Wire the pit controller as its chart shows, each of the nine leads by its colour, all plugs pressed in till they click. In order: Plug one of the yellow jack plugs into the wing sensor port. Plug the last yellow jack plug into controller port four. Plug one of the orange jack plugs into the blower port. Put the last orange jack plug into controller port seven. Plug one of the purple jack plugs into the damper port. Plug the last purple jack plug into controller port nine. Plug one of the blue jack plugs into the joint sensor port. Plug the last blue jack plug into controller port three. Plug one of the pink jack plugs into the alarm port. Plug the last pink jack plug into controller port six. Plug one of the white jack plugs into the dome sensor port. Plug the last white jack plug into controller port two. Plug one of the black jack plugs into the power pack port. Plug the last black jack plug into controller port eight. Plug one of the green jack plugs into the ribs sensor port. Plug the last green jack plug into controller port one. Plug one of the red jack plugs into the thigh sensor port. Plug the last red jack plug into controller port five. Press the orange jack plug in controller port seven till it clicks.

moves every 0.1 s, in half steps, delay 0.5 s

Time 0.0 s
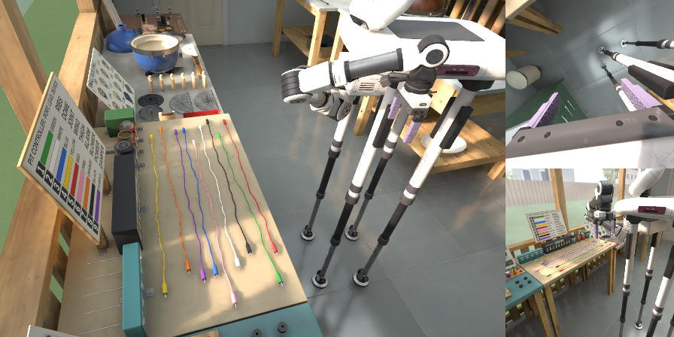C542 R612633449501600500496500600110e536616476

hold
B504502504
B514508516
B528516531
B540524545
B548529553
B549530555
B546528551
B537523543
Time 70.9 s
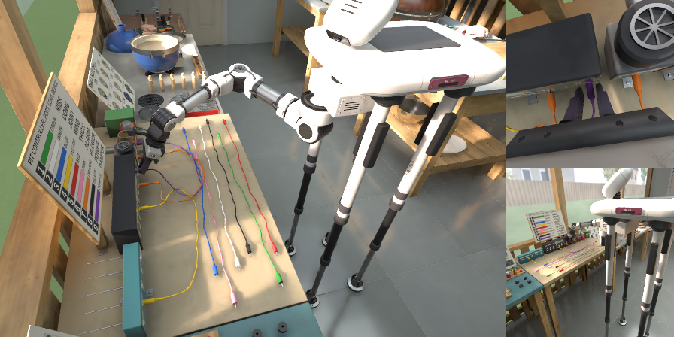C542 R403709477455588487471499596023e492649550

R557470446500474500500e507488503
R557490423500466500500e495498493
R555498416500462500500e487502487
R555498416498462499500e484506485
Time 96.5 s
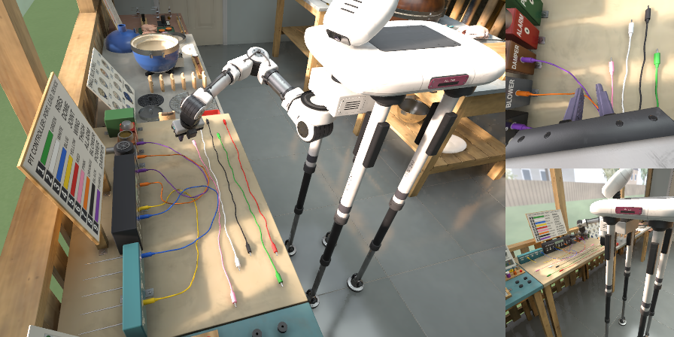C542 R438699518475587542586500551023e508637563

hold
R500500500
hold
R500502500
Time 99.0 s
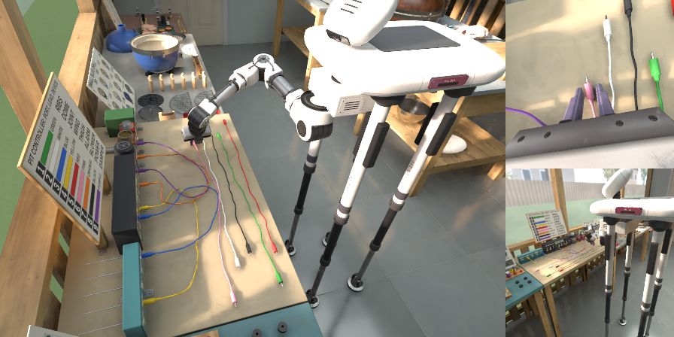C542 R445720536482587546593500537023e516647571

R488456498500490500500
R482440501500484500500e513470500
R477436500500480500500e514464499
R470440499500476500500e513468497
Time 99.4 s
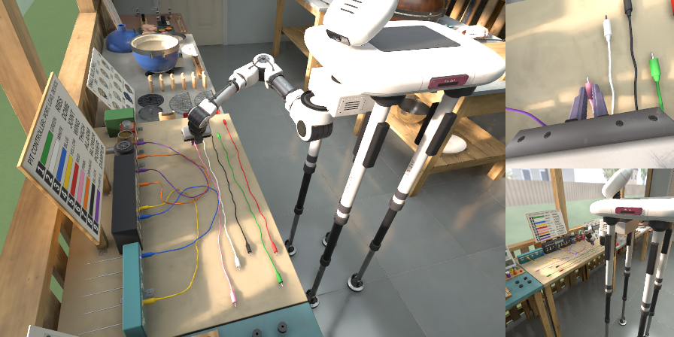C542 R445720536482587546593500537011e516647571

R464448497500472500500
R460460496502466501500
R457472496502462501500
R457480496500462500500
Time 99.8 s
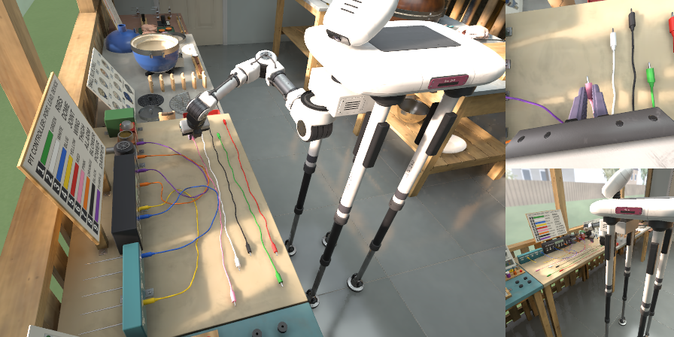C542 R442712535479587545590500543011e518643571

R457484496499464502500e505502504
R460490496499466502500
R463496495502466501500
R464502494500468500500
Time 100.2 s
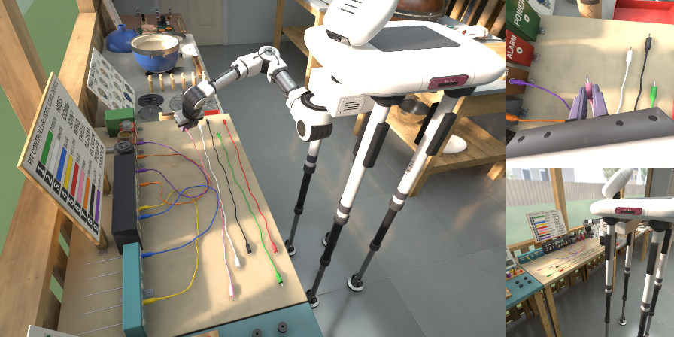C542 R434700534469587539577499563011e520638571

R465504495500468500500
R465506495499468502500
R465508495499468502500e496516502
R465508495500470500500
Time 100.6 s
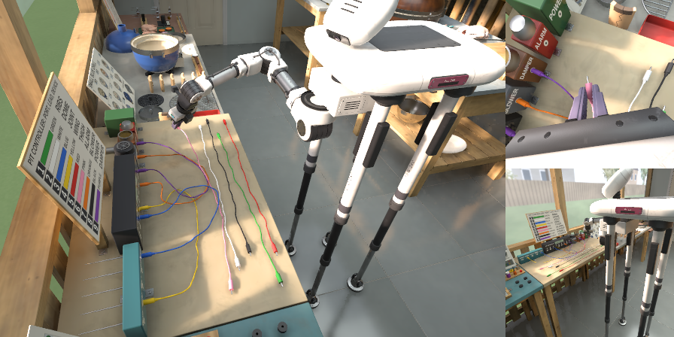C542 R427697534461587530561500579011e520639571

R467508494502470501500
R467508494502468501500
R465508495500468500500
R465508495499468502500
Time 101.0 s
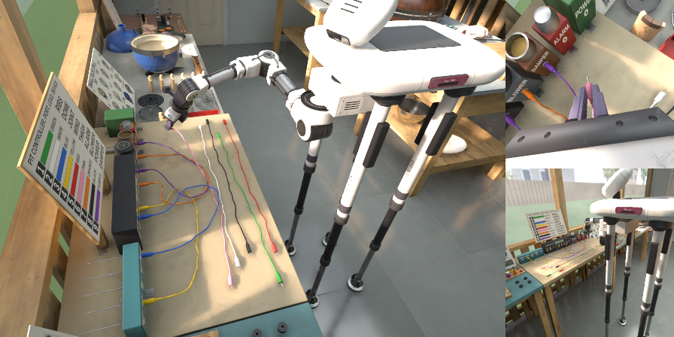C542 R418698532454587519538500592011e520643572

R467508494499468502500
R468508495500470500500e488516496
R468508495500470500500
R468508495500468500500
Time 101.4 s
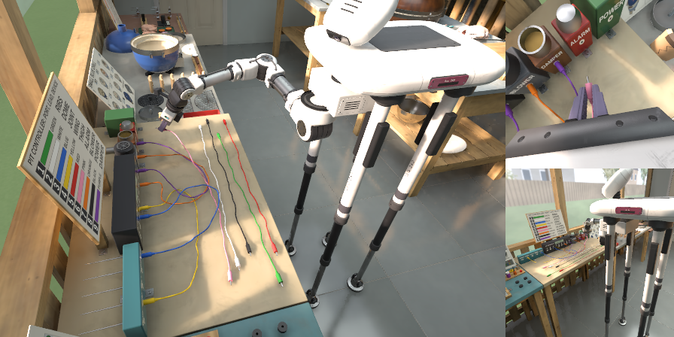C542 R411700531451587509516499599011e518647572

R468508495500470500500
R473506496500476500500
R480506496499482502500
R490502500500490503500
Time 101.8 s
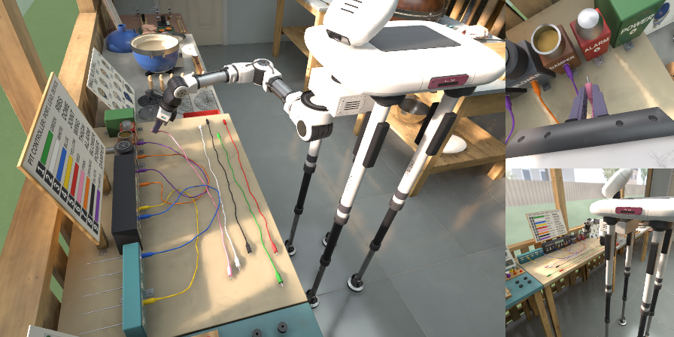C542 R404702530451587497494500600011e515652571

hold
hold
hold
hold
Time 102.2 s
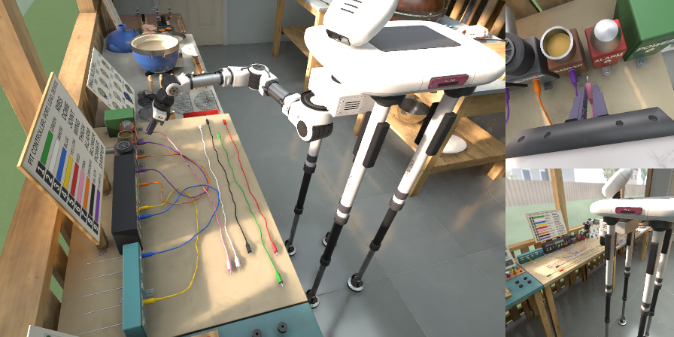C542 R398704529452587487474500597011e511656569

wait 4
R493504518
R488508534
R482516545e498506499
R479520545
R479522535501500498500
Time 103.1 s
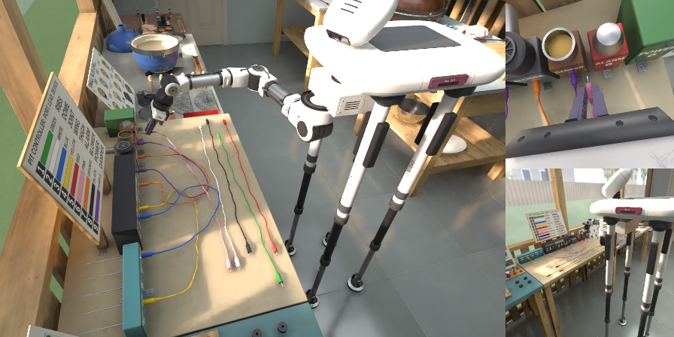C542 R397704529452586486471500596011e510657569

R482524519
R481516505
R477506497
R474500491
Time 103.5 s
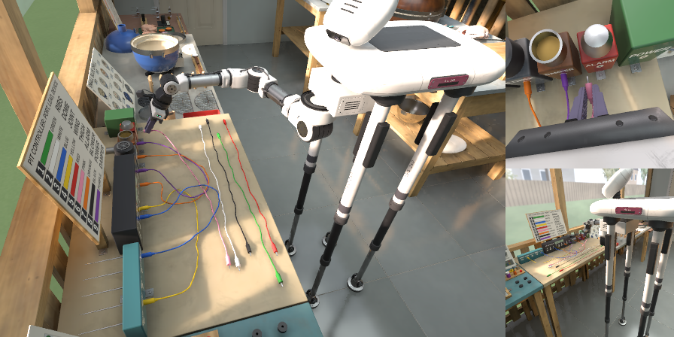C542 R395705535452586486471500596011e510659569

R472500493
R471498492
R472498493500500503500
R475498493
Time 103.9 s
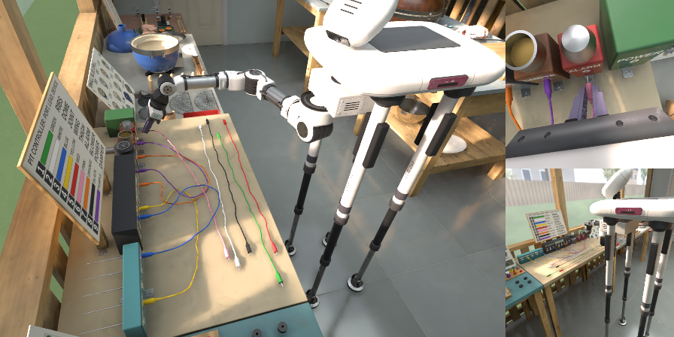C542 R391710539453587486471500596011e507662567

hold
hold
R494498498499500504500
R504498501500500503500
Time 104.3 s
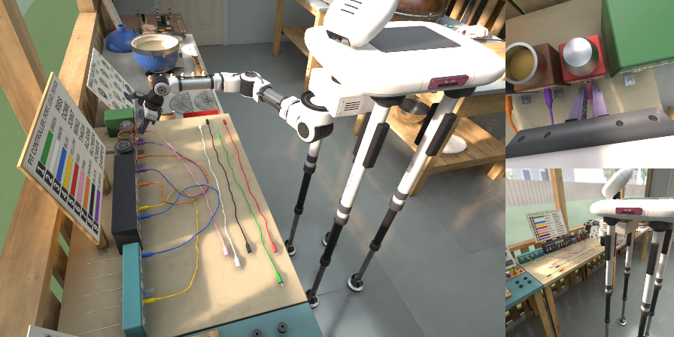C542 R387710538454588486471500596011e502662563

R506498502502500501500
hold
hold
R504498501498498499512
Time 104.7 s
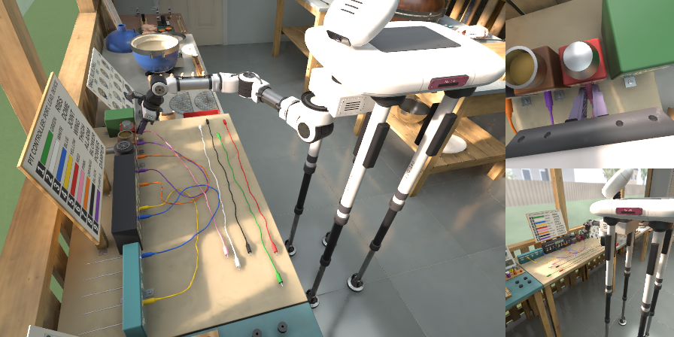C542 R386710538455588486471500596011e501662562

hold
hold
hold
R502498501e502492501
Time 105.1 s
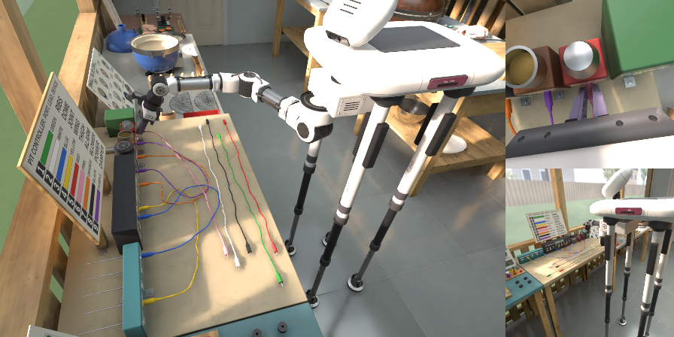C542 R386710538454588487471499596011e502662563

R512480504e509478508
R526460506e520472516
R542446498500496500500
R551440482500490500500
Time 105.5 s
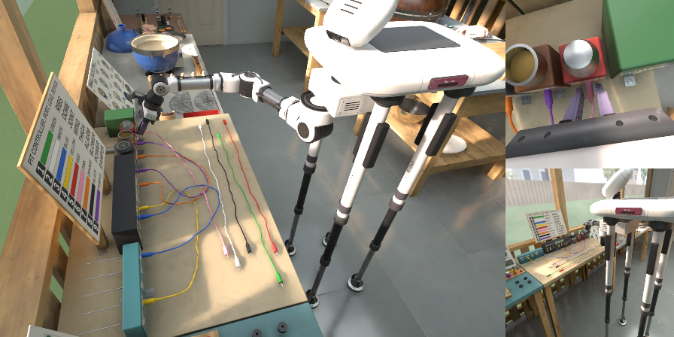C542 R387710538454588486471500596023e502662563

R559460450500480500500
R561480421500472500500e529490518
R561496405500468500500e518498512
R561498403500466500500e515502510
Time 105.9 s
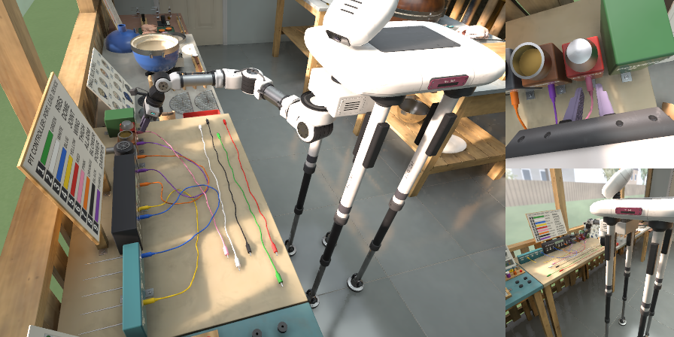C542 R390704539454588486471500596023e504659565

R561500400498466499500e505506504
R561500400498466499500e502504501
R561500400498466499500e500504500
R561500403500466500500e493508497
